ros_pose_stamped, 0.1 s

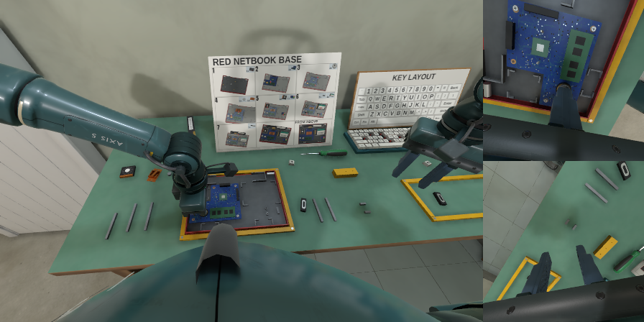R 325 -392 974, 0 0 -100, 66 75 0, 39. L 354 76 850, 1 0 -100, -100 0 -1, 0. Base. Head -5 48. Camera 108 -7 1301, 67 -6 -74, -9 -100 0
right_pose: {position: {x: 0.3254, y: -0.3924, z: 0.9744}, orientation: {x: 0.354, y: 0.935, z: 0.000, w: 0.001}}
right_gripper: {position: 0.0393}
left_pose: {position: {x: 0.3541, y: 0.0763, z: 0.8496}, orientation: {x: -0.706, y: 0.708, z: -0.002, w: 0.003}}
left_gripper: {position: 0.0000}
base: {forward: 0.0000, left: 0.0000, turn_left: 0.000}
head: {pan: -0.085, tilt: 0.837}

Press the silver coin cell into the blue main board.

left_pose: {position: {x: 0.3541, y: 0.0763, z: 0.8471}, orientation: {x: -0.706, y: 0.708, z: -0.002, w: 0.002}}
base: {forward: -0.0001, left: -0.0001, turn_left: 0.000}
